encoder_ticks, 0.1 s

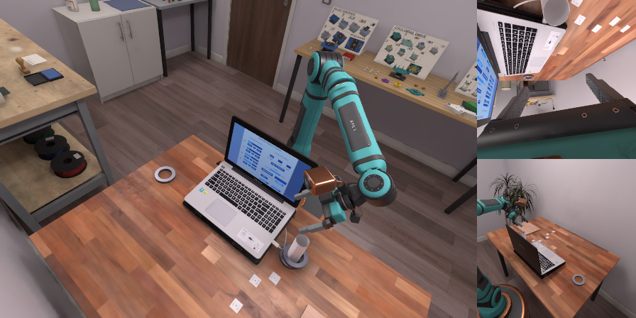R joints -29 -11 113 -47 87 103, 543 83 262, 28 -68 -67, 92 39 0, 110. Base. Camera 1045 27 916, -66 -23 -71, -42 90 11
1715,1924,3330,1510,3036,3221,110,0,0,2048

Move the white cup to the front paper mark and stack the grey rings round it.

1773,1854,3334,1497,2955,3057,110,0,0,2048
